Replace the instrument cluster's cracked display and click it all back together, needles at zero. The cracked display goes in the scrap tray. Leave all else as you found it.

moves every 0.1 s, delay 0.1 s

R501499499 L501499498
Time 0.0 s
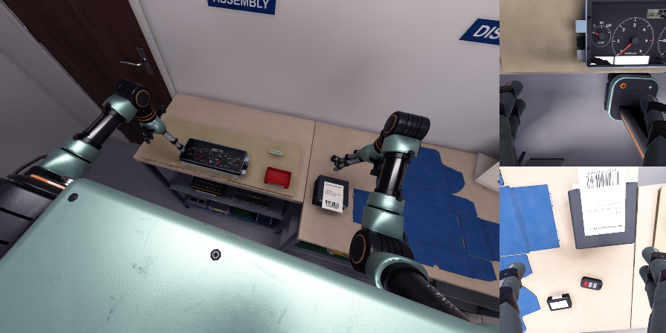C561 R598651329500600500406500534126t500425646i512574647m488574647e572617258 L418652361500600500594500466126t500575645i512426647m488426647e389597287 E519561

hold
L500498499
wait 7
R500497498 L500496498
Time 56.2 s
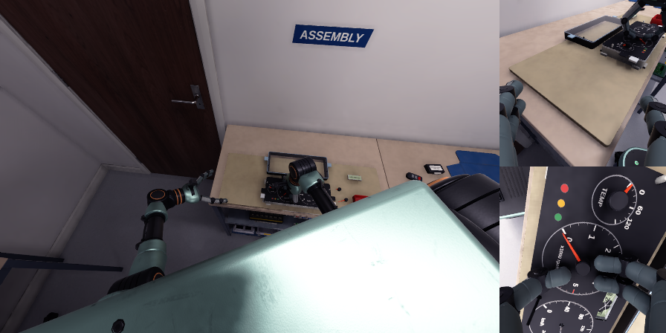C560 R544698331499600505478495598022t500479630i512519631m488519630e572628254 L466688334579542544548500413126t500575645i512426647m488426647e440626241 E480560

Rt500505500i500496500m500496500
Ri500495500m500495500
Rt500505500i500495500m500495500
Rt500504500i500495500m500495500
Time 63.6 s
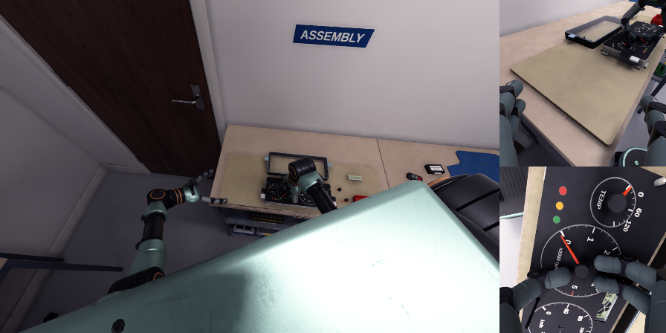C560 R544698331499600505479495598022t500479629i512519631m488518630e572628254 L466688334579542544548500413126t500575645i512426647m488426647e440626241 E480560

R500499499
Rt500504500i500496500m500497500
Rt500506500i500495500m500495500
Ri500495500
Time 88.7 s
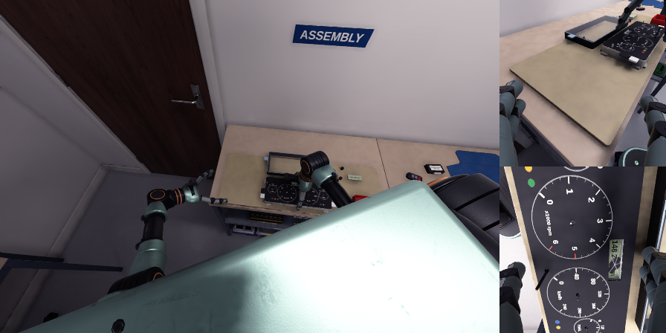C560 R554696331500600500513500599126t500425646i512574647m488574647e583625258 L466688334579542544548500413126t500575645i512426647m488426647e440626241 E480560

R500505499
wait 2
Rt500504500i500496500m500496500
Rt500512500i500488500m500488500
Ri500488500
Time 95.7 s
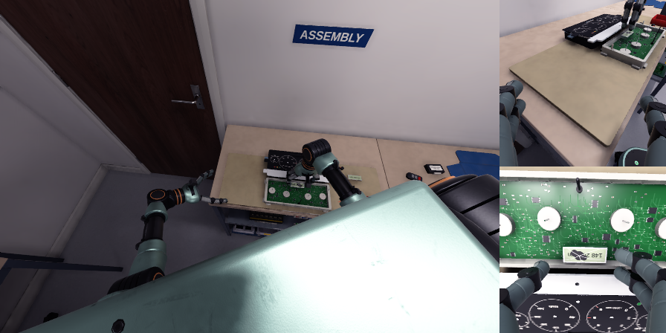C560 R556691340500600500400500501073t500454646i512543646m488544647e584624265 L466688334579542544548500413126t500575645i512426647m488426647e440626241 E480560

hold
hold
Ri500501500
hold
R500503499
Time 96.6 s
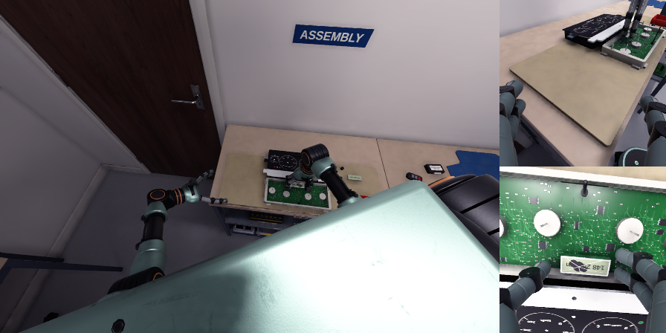C560 R556696339500600500400500499073t500454646i512544646m488544647e582625265 L466688334579542544548500413126t500575645i512426647m488426647e440626241 E480560

R500508499500499500500
R500504499
hold
hold
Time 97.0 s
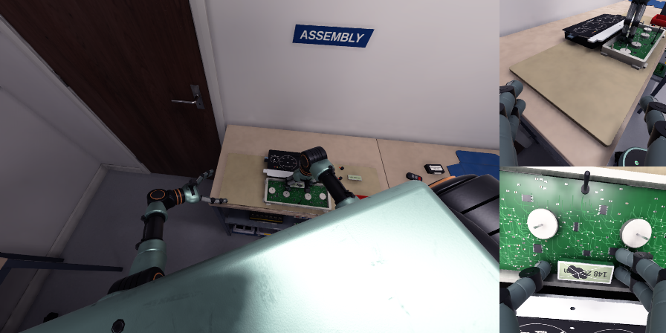C560 R556699339500600500400500498073t500454646i512544646m488544647e581625265 L466688334579542544548500413126t500575645i512426647m488426647e440626241 E480560

hold
Rt500508500i500491500m500492500
Rt500512500i500488500m500488500
Rt500503500i500497500m500498500
Rt500510498i500493499m500492499
Rt500519495i500486497m500483497
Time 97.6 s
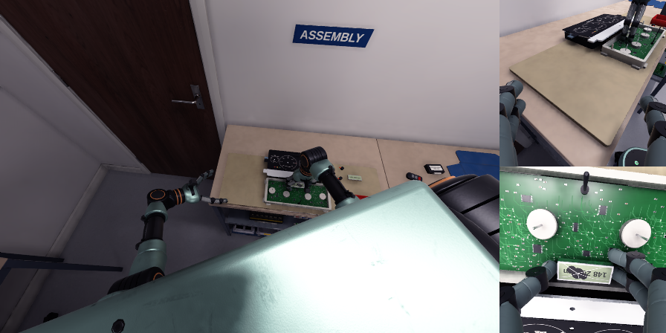C560 R556699339500600500400500498059t500462646i512536647m488540647e581625265 L466688334579542544548500413126t500575645i512426647m488426647e440626241 E480560

Rt500528492i500479496m500476495
Rt500524493i500484497m500476495
Rt500527492i500487497m500470493
R498499499500500499500t500520495i500496500m500474496
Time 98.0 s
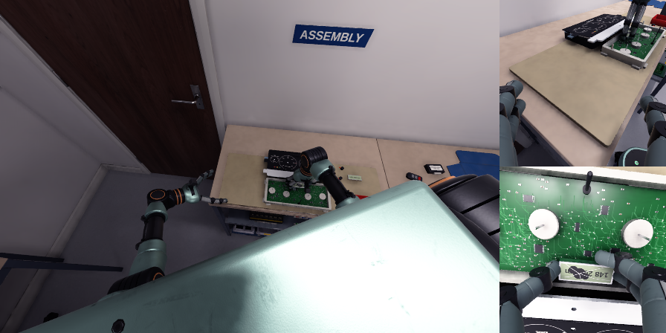C560 R556699339500600500400500498044t500468645i512517643m488540647e581625265 L465688334579542544548500413126t500575645i512426647m488426647e439626241 E480560

R498499499500500497500t500513497i500504501m500480497
R497498499500501496500t500509499i500509503m500483498
R498499499500501496500t500506500i500511503m500485499
Rt500504499i500509502m500487499
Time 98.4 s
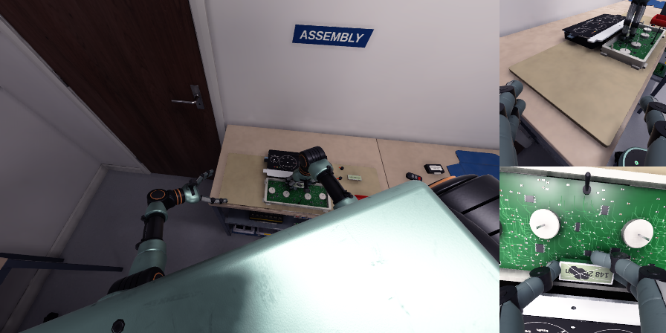C560 R556699339504600500400504499046t500467645i512520644m488540647e579626265 L466688334579542544548500413126t500575645i512426647m488426647e440626241 E480560

Rt500504499i500507501m500489499
R500500499t500504499m500490499
Rt500508499i500501500m500488499
Rt500513497i500496499m500484498
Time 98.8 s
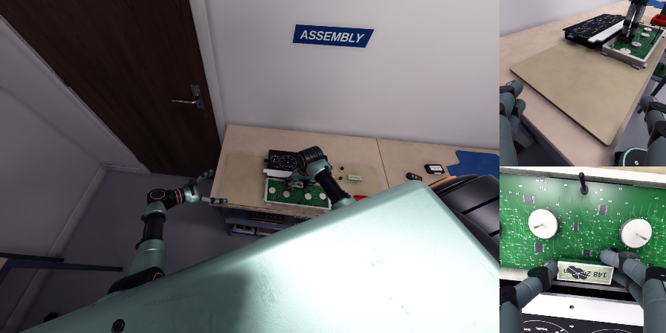C560 R556699339505600500400505499051t500465645i512528646m488539647e578626265 L466688334579542544548500413126t500575645i512426647m488426647e440626241 E480560

R501498499500500501500t500518496i500492498m500481497
R501496499500500504500
R501492499500500504500t500515497i500496499m500482497
R500487499t500512498i500501501m500484498
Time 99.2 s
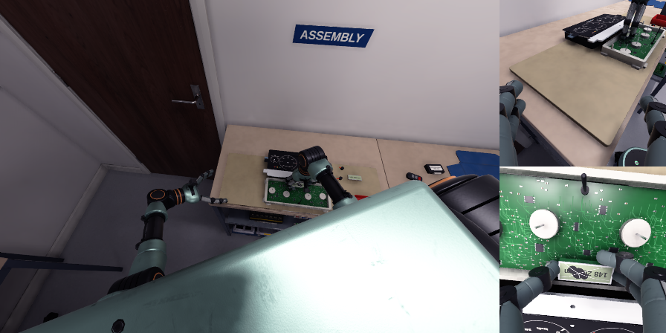C560 R556698339501600500400501499046t500467645i512521644m488539647e581625265 L466688334579542544548500413126t500575645i512426647m488426647e440626241 E480560

R501483498500500501500t500508499i500504502m500486499
R503481498t500505500i500506502m500487499
R512484496500501500500t500503500i500506501m500489499
R523491492500502500500m500490499
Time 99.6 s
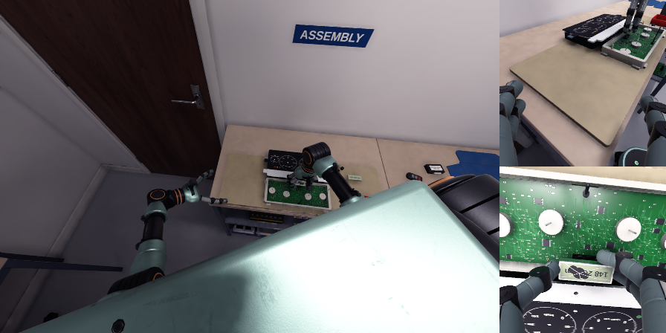C560 R557692339500600500400500499049t500466646i512524646m488540647e585624265 L466688334579542544548500413126t500575645i512426647m488426647e440626241 E480560

R535497488500503500500i500503500
R547499485500505500500t500508498i500499500m500487498
R555500482500506500500t500511497i500496499m500485497
R560499480501506500500t500513497i500495499m500483497
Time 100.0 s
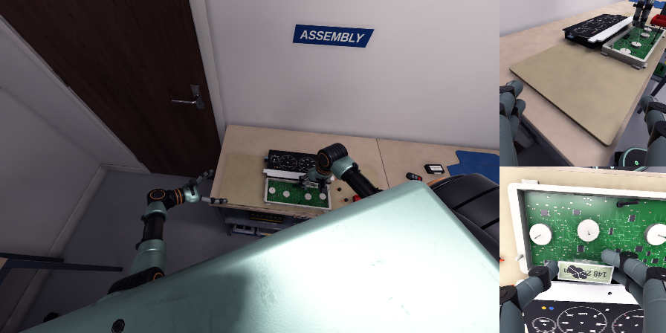C560 R574690334500600500400500505051t500465646i512528646m488539647e608610262 L466688334579542544548500413126t500575645i512426647m488426647e440626241 E480560

R563499479501506500500
R563499479500506500500t500511498m500485498
R564498479500506500500t500509498i500501500m500486498
R559498481500506500500t500508499m500487499
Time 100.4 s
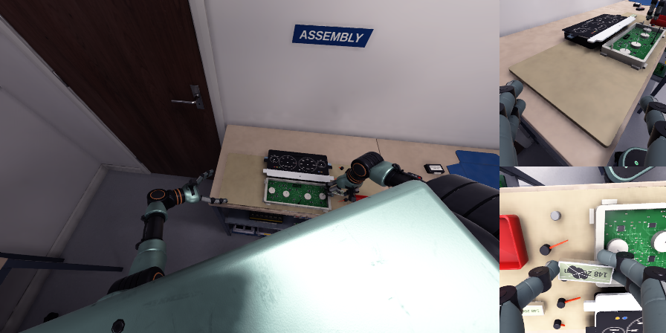C560 R601690325500600500401500514048t500466645i512524645m488539647e628581267 L465688334579542544548500413126t500575645i512426647m488426647e439626241 E480560

R555499483500506500500t500507499i500503501m500488499
R547500486500505500500
R536501489500504500500i500501500m500486498
R524504491t500508499
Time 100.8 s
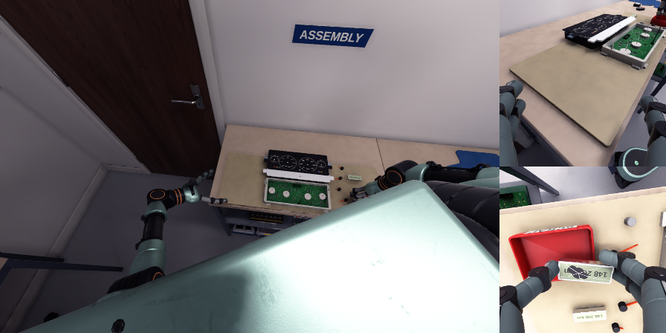C560 R624690318500600500402500522050t500466645i512526646m488539647e631565275 L465688334579542544548500413126t500575645i512426647m488426647e439626241 E480560

R513505494500501499500
R505502496t500509498i500499500m500486498
hold
R499498499500500500500
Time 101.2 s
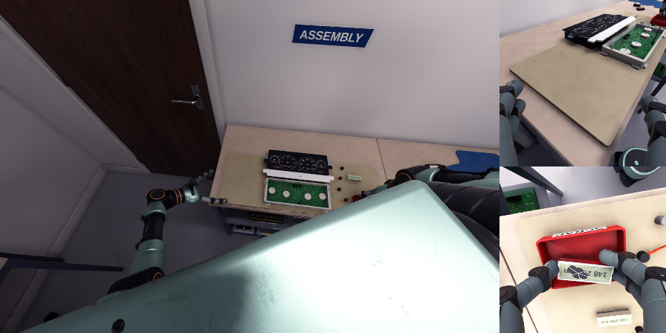C560 R629692316500600500403500524050t500466646i512526645m488539647e631567273 L465688334579542544548500413126t500575645i512426647m488426647e439626241 E480560

R499499499
hold
hold
hold
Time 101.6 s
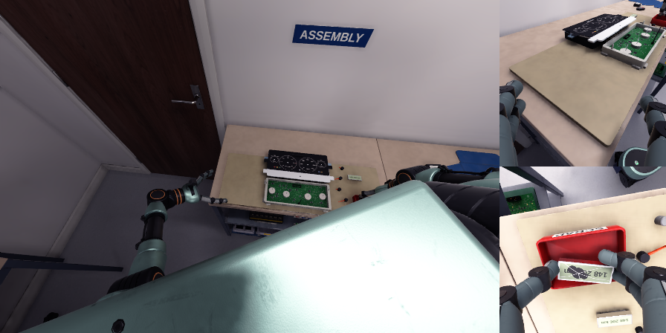C560 R629692316500600500403500524049t500466645i512525646m488539647e631567272 L465688334579542544548500413126t500575645i512426647m488426647e439626241 E480560

hold
R499498498
Rt500508499i500501500m500487498
hold
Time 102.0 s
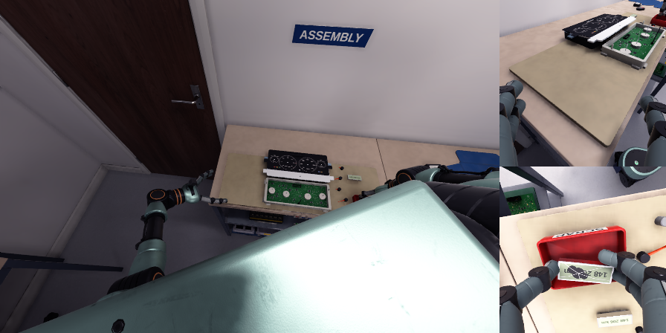C560 R629692316500600500403500524049t500466645i512525646m488539647e631567272 L465688334579542544548500413126t500575645i512426647m488426647e439626241 E480560

hold
R499499499500507500500m500486498
R499500499501514500500t500509498i500499500
R500503499501516500500t500510498
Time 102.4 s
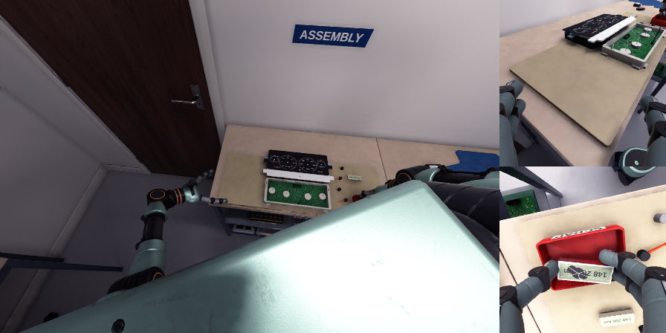C560 R629692316500600500406500533050t500465646i512526646m488539647e631568272 L465688334579542544548500413126t500575645i512426647m488426647e439626241 E480560

R500507499500514500500
R499510499500508500500
R499510499
R499508499t500508498i500501500m500487498
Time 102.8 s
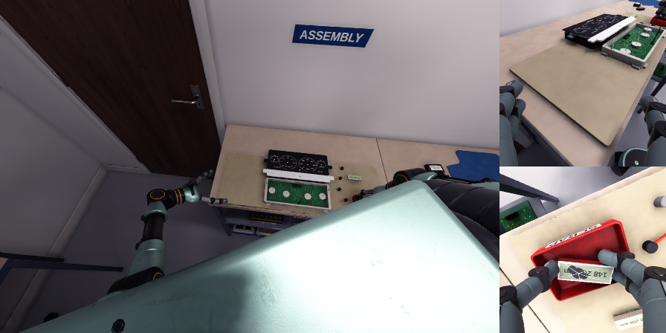C560 R629697316500600500411500545049t500466645i512525646m488539647e629577266 L465688334579542544548500413126t500575645i512426647m488426647e439626241 E480560

R499506499
Rt500508499
Rt500510499i500499500m500486498
Rt500512498i500498500m500484498
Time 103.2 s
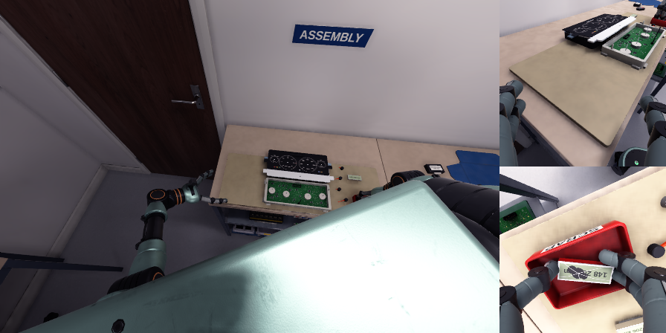C560 R629699316500600500411500545049t500466646i512525646m488539647e628580264 L465688334579542544548500413126t500575645i512426647m488426647e439626241 E480560

hold
Rt500508499m500489499
Rt500503500i500501500m500496500
R499500499500501500500t500499500i500502500m500501500
R499499499t500498500i500504500m500502500
R500497499t500496500i500505500m500503500
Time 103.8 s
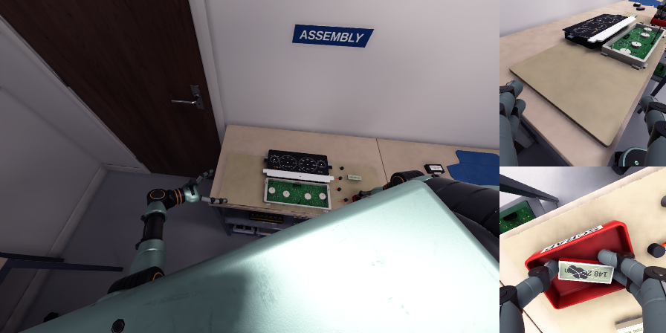C560 R629699316500600500411500546052t500464646i512526646m488541647e628580264 L465688334579542544548500413126t500575645i512426647m488426647e439626241 E480560

R500494499t500496500i500505500m500504500
R500491498t500496500i500511501
R499487498m500500499
R499486500500499500500i500508501m500497500
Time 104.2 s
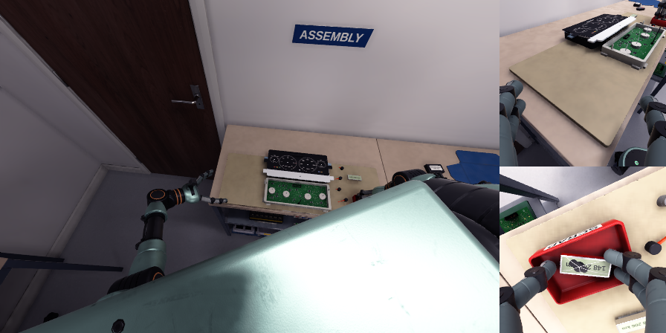C560 R629696316500600500411500546063t500460646i512536646m488544647e630574267 L465688334579542544548500413126t500575645i512426647m488426647e439626241 E480560

R498489509500495500500m500495500
R497493520500491500500
R496496532500486500500
R495498542500482500500
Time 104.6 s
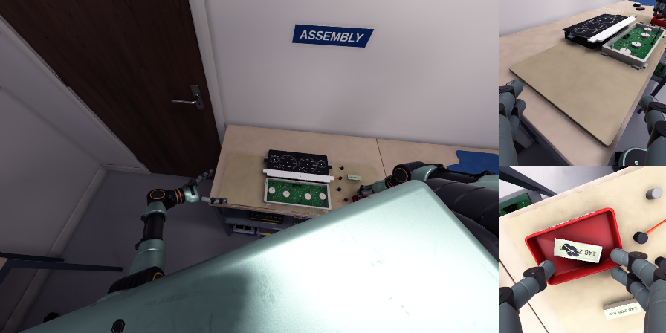C560 R628693325500600500406500533063t500460646i512539647m488540647e629577269 L465688334579542544548500413126t500575645i512426647m488426647e439626241 E480560

R494499546501480500500
R493499548501479500500
R494500540500482500500
R495502530500487499500
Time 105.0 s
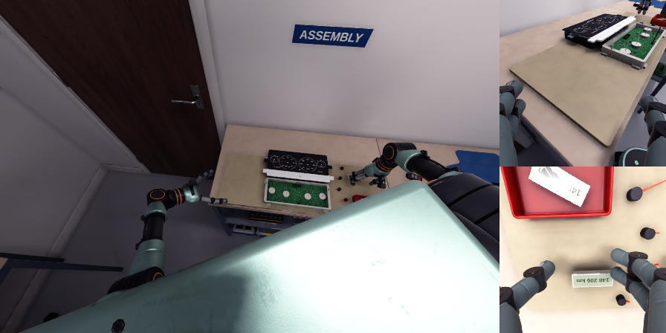C560 R626693345499600500400499505063t500460646i512539647m488539647e618595276 L465688334579542544549500413126t500575645i512426647m488426647e439626241 E480560

R497501516501493499500
R498499505
hold
hold
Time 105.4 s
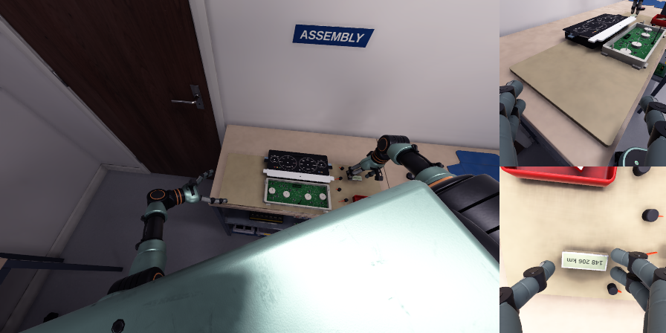C560 R625694349500600500400500499063t500460646i512539647m488539647e615598279 L465688334579542544548500413126t500575645i512426647m488426647e440626240 E480560

R500502499500499500500t500498500i500502500m500501500
R499506500t500495500i500505500m500505500
R499510499i500505500
R499511499
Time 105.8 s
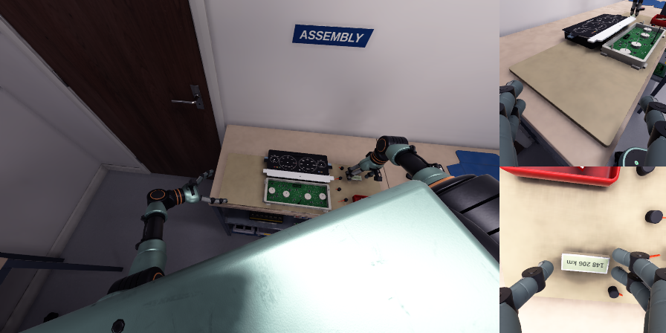C560 R625697349500600500400500498070t500456646i512543647m488543647e612601280 L465688334579542544548500413126t500575645i512426647m488426647e439626241 E480560

R500510498
R499507498
R499503498
hold
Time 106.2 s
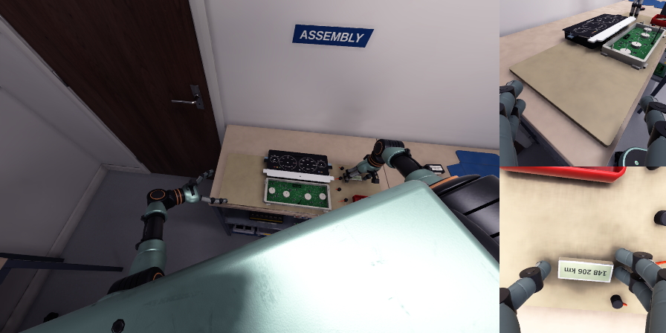C560 R625700349500600500400500498072t500455646i512544647m488544647e610603281 L465688334579542544548500413126t500575645i512426647m488426647e439626241 E480560

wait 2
Rt500508500i500492500m500492500
Rt500501500i500499500m500500499
Rt500506499i500495499m500495499
Rt500505500i500495500m500495500
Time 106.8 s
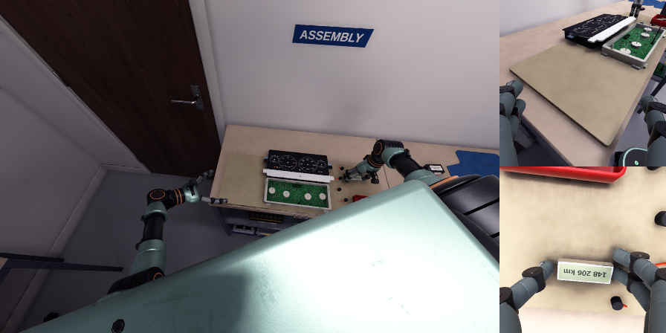C560 R625700349500600500400500498065t500458646i512541647m488541647e610603281 L465688334579542544548500413126t500575645i512426647m488426647e439626241 E480560

Rt500505500m500495500
Rt500505500i500495500m500495500
Rt500502500i500499500m500498500
Rt500508498i500495499m500493499
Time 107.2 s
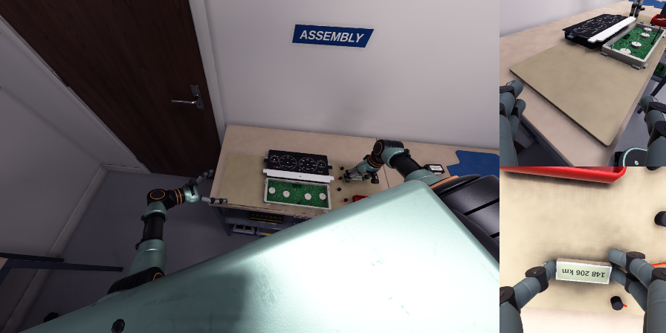C560 R625700349500600500400500498057t500463646i512535647m488538647e610603281 L465688334579542544548500413126t500575645i512426647m488426647e439626241 E480560

Rt500514497i500491498m500489498
Rt500516497i500490498m500487498
Rt500516497i500491498m500483497
Ri500494499m500481497
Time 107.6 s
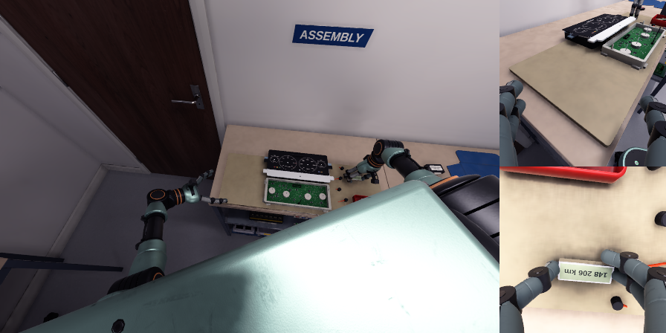C560 R625700349500600500400500498049t500467645i512525645m488540647e610603281 L465688334579542544548500413126t500575645i512426647m488426647e439626241 E480560

Ri500496500m500480497
Rt500512498i500499501m500483498
Rt500510498i500502501m500485498
R500495499t500507499i500504501m500487499
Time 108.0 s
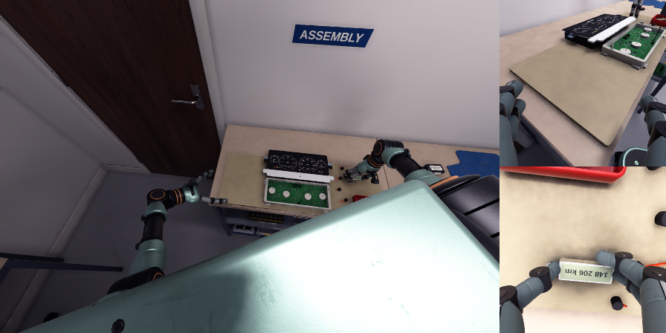C560 R625700349500600500400500498047t500467645i512523645m488540647e610603281 L465688334579542544548500413126t500575645i512426647m488426647e439626241 E480560

R500489499t500505499i500505501m500488499
R500483499t500504500i500505501m500489499
R500477499t500505499i500502500m500486498
R495477498t500509499i500499500m500484498
